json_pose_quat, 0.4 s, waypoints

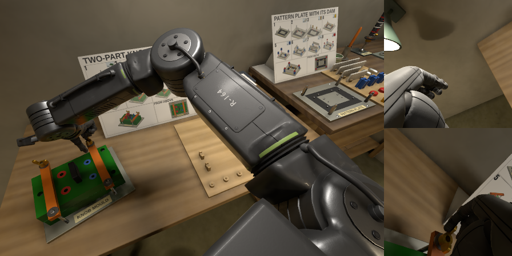R 603 -11 103, 0 -1 -100, 94 -34 0, 26, tips 12 11 105, 14 63 105, 5 37 62, -9 34 55, -18 33 49. L 477 344 344, 0 0 -100, -100 0 0, 81, tips 13 10 103, 18 -89 104, 3 -90 105, -11 -90 102, -24 -88 86. Base. Head -38 46. Camera 118 -47 537, 55 -44 -72, -62 -78 0
{"right": {"position": [0.603, -0.011, 0.103], "rotation": [0.003, 0.818, 0.575, -0.005], "gripper": 0.026, "thumb": [0.012, 0.011, 0.105], "index": [0.014, 0.063, 0.105], "middle": [0.005, 0.037, 0.062], "ring": [-0.009, 0.034, 0.055], "little": [-0.018, 0.033, 0.049]}, "left": {"position": [0.477, 0.344, 0.344], "rotation": [0.002, 0.707, -0.707, 0.000], "gripper": 0.081, "thumb": [0.013, 0.010, 0.103], "index": [0.018, -0.089, 0.104], "middle": [0.003, -0.090, 0.105], "ring": [-0.011, -0.090, 0.102], "little": [-0.024, -0.088, 0.086]}, "base": [0.000, 0.000, 0.000], "head": [-0.668, 0.797]}

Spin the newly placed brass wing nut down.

{"right": {"position": [0.567, -0.016, 0.103], "rotation": [0.003, 0.818, 0.575, -0.003], "gripper": 0.029, "thumb": [0.012, 0.010, 0.104], "index": [0.013, 0.068, 0.105], "middle": [0.006, 0.037, 0.062]}, "left": {"position": [0.477, 0.343, 0.345], "rotation": [0.001, 0.707, -0.707, 0.000]}, "base": [0.000, 0.000, -0.001]}
